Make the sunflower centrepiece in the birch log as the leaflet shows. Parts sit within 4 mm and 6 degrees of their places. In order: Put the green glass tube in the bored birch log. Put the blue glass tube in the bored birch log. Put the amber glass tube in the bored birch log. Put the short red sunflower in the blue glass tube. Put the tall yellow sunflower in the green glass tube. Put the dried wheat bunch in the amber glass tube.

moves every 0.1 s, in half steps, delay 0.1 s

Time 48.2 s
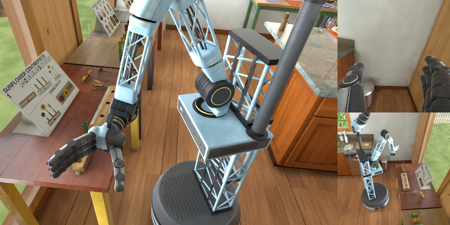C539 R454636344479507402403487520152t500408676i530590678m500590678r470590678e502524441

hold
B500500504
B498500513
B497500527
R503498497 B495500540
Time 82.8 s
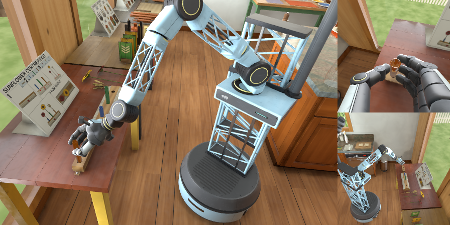C539 R417688414427568490487500599018t500480675i530517677m500521678r470517677e519557484

R534458581500504497500
R546480600e536452558
R549494608502504499500e533458564
R550500612500504497500e533462564
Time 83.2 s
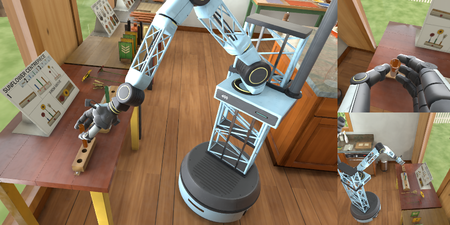C539 R425678431428569492489500599018t500480675i530517677m500521678r470517677e529544497

R551500609500504497500e535464560
R551500609500504497500e536466558
R549500611500506497500e539468559
R549500611500506497500e539470559
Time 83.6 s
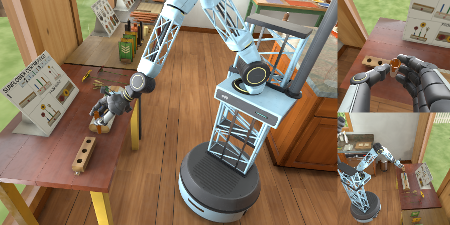C539 R433678451428569493491500600018t500480675i530517677m500521678r470517677e534538506

R551500609e539472559
R549498611500504497500e542474559
R543500613502504496500e542478559
R534500615
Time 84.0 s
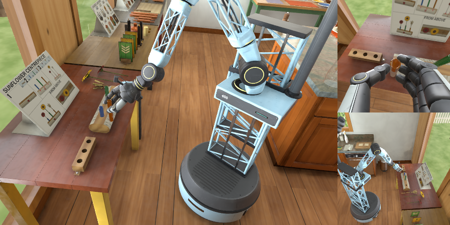C539 R443677474429570496494501600018t500480675i530517677m500521678r470517677e542532519

R521500618500502497500
R508498621500502497500
R494498620500500497500
R479500617500498497500
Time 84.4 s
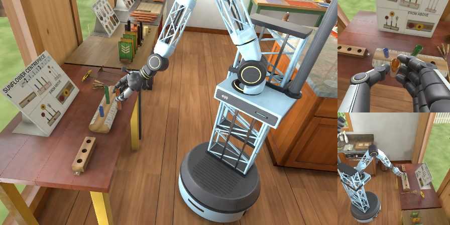C539 R448677501430572497496500600018t500480675i530517677m500521678r470517677e551530535

R463500615500496497500
R448498609500494497500
R438496600500494497500
R430498591500494497500
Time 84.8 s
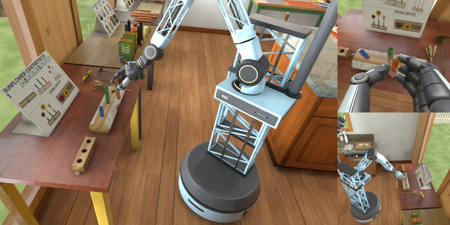C539 R441677520432573495493500600018t500480675i530517677m500521678r470517677e552532546

R432500578500494497500
R441498563502494499500
R453496547500496500500
R466498531500496500500
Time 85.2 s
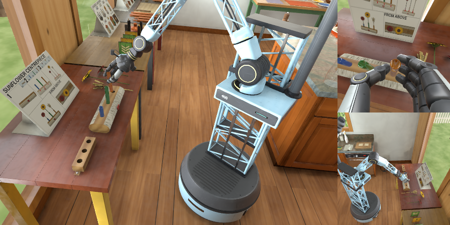C539 R426677538434574492488500599018t500480675i530517677m500521678r470517677e549539556

R480500520
R491500511
R495498504
R498498501
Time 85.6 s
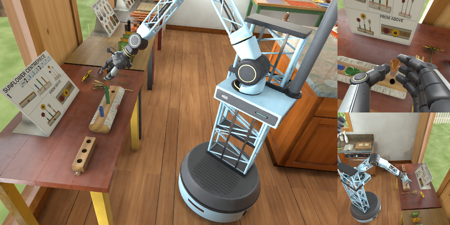C539 R422677542434575491487500599018t500480675i530517677m500521678r470517677e547541558

hold
hold
hold
hold
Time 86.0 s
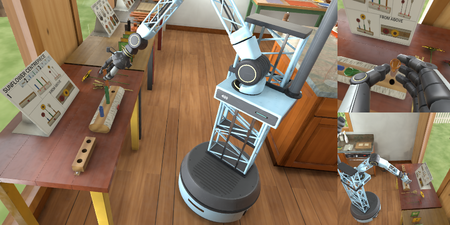C539 R422677542434574491487500599018t500480675i530517677m500521678r470517677e547541558

hold
hold
R507502499
R516504500
R524506501
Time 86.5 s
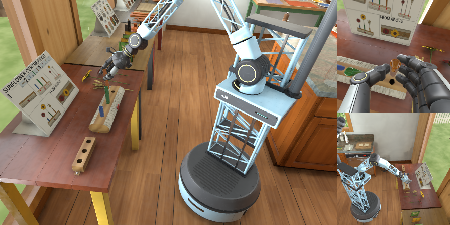C539 R422677542434574491487500599018t500480675i530517677m500521678r470517677e548541558

R527508501
R524512501
R521516500
R514516501
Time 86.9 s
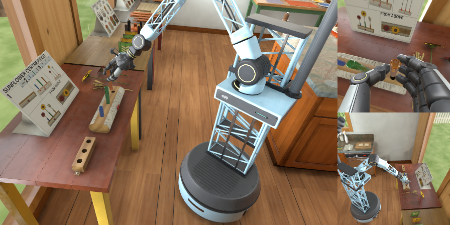C539 R428679542434574491487500599018t500480675i530517677m500521678r470517677e550541562

R507518499
R503518500
R500520500
R500516500
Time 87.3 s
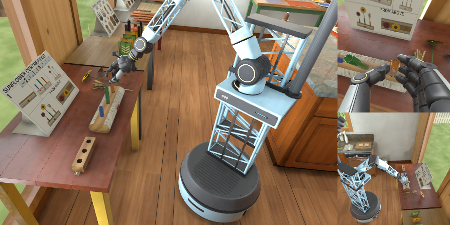C539 R429683542434574491487500599018t500480675i530517677m500521678r470517677e549543564

R500512500
R500508500
hold
hold
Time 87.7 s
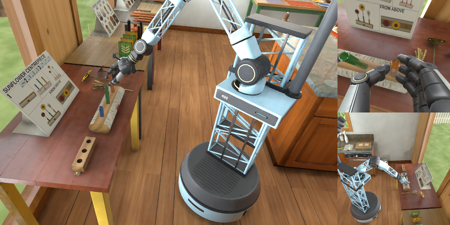C539 R429685542434574491487500599018t500480675i530517677m500521678r470517677e548545565

hold
R504512499500500506500
R509522498499500511500
R510530499499500511500
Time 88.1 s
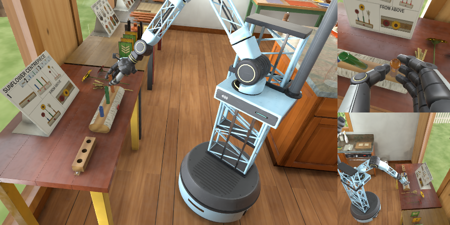C539 R429686542433574491487500599018t500480675i530517677m500521678r470517677e548545566

R506528498499500508500
R502528496
R503524500
R501516502498500501500
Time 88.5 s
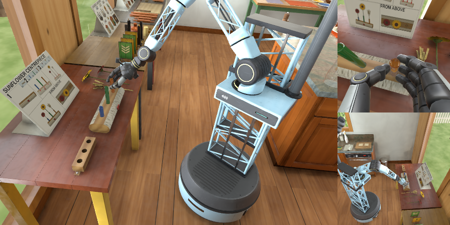C539 R430692541429570491487500599018t500480675i530517677m500521678r470517677e547552574

R502510499
hold
hold
hold
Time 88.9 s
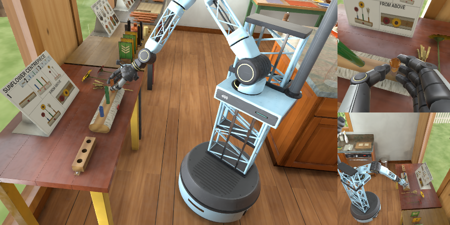C539 R430694542428569491487500599018t500480675i530517677m500521678r470517677e546555576

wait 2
Rt500501500m500498499
Rt500499500m500499500
Ri500501500m500501500r500501500
Rt500499500
Rt500499500i500502500m500501500r500502500
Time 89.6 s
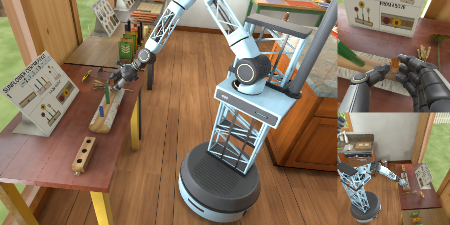C539 R431694541428569491487500599020t500479675i530517677m500522678r470517677e546555576

Rt500498500i500502500m500501500r500502500
Rt500496500i500505500m500504500r500505500
Ri500504500r500504500
Rt500497500i500504500m500502500r500505500
Rt500498500i500503500
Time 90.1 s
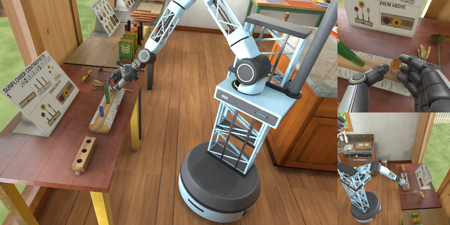C539 R430694541428569491487500599027t500475675i530522678m500526678r470522677e546555576

Rm500499500
Rt500498501r500501501
R500500500
Rt500499500
hold
Rr500501500
hold
R503496500t500498500i500502501m500502500r500503500
R523480502t500496500i500504501m500503500r500505500
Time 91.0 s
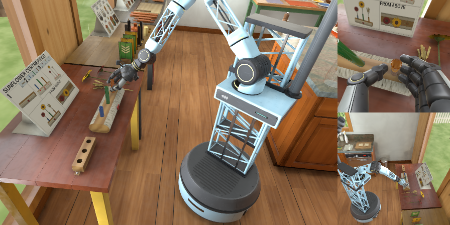C539 R430694541428569491487500599029t500473676i530524678m500525678r470525678e546555576

R542460509m500503500
R551452533502502493500r500502500
R543460558503504482500
R520482573503506476500
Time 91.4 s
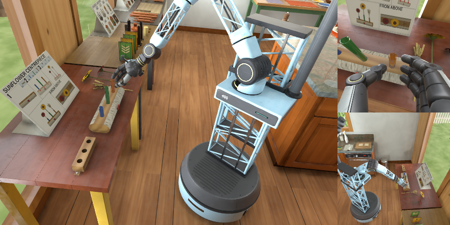C539 R438687546430571492488500599035t500469676i530528678m500528678r470529678e553548575

R499500577504508473500
R488512578504508473500
R484512577504508473500
R483512580505508475500
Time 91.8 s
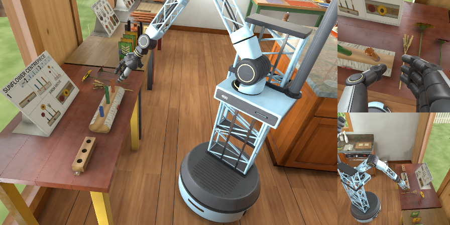C539 R439688561444582496493499600036t500469676i530528678m500528678r470529678e553541564

R479514581506510474500e440512441
R473518591507510468500e426530447
R466518605507512465500
R455520608507512465500
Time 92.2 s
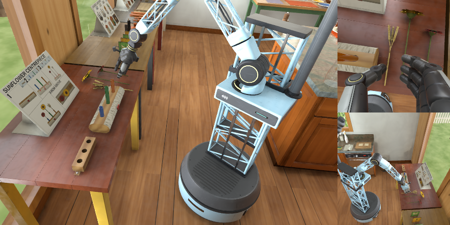C539 R435691579461592502498497600036t500469676i530528678m500528678r470529678e542543554

R452520604508512467500
R447518595508510469500
R445518586507510471500
R444516576506508476500
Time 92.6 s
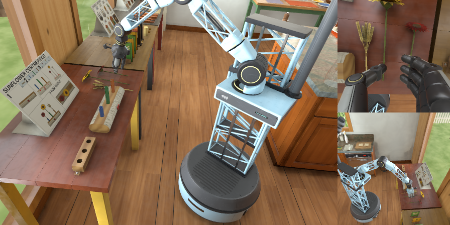C539 R424695601485599508505493600036t500469676i530528678m500528678r470529678e520564551

R446516566506506479500
R448512557504504483500
R452512549504504486500
R460510539504504489500
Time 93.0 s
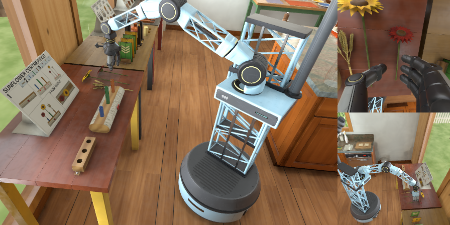C539 R414697612497599510508490599036t500469676i530528678m500528678r470529678e511580553

R478506521
R492502506
hold
hold
